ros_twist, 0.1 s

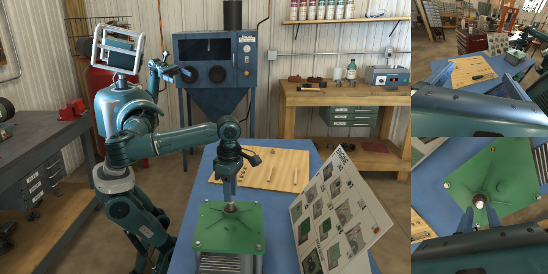R 210 -637 187, 1 -1 -100, -74 -67 0, 29. L 346 173 391, 41 -88 -24, -91 -39 -12, 110. Base. Camera -145 -1331 682, 35 86 -37, 92 -39 -4

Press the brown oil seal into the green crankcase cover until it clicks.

right_twist: {linear: {x: -0.013, y: 0.031, z: 0.154}, angular: {x: -0.19, y: -0.04, z: 0.00}}
right_gripper: {position: 0.041}
left_twist: {linear: {x: 0.000, y: 0.000, z: 0.000}, angular: {x: 0.00, y: 0.00, z: 0.00}}
left_gripper: {position: 0.110}
cmd_vel: {linear: {x: 0.000, y: 0.000}, angular: {z: 0.00}}
